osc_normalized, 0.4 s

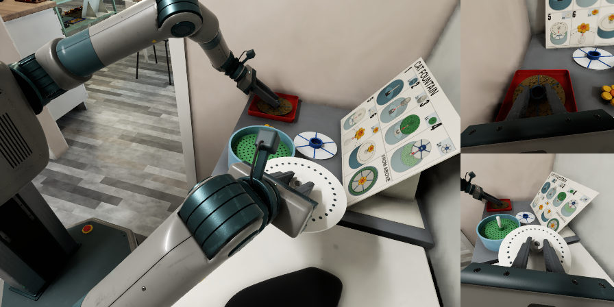R 798 104 181, 33 78 -52, 92 -39 0, 31. L 677 651 31, 80 17 -58, 21 -98 0, 41. Base. Camera 763 -252 552, -21 71 -67, 95 30 3

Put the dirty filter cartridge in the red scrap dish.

[0.000, 0.000, 0.000, 0.000, 0.000, 0.000, 1.00, 0.002, -0.001, 0.004, 0.000, 0.000, 0.000, -0.12, 0.000, 0.000, 0.000]
